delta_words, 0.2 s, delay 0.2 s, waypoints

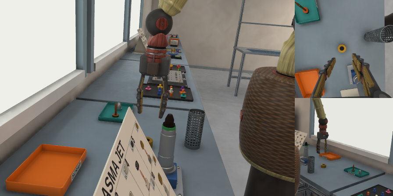R 36 306 812, -1 100 0, 98 1 -20, 60. Camera 460, 2 31 95, 100 -8 0

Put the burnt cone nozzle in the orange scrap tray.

R right 20 up 84 near 79 cw 22
